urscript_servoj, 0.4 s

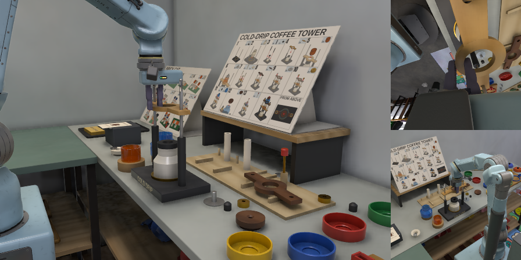R joints 25 9 25 114 -23 68 -99, 449 -19 1019, 0 0 -100, 99 -13 0, 14. Torso joints 441. Camera 115 -840 1146, 48 85 -21, 87 -49 0
servoj([0.4360, 0.1487, 0.4308, 1.9895, -0.3977, 1.1923, -1.7365])
rq_move(205)
set_torso([0.441])

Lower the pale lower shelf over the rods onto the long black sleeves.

servoj([0.4162, 0.2113, 0.4205, 2.0793, -0.3810, 1.0122, -1.6397])
rq_move(225)
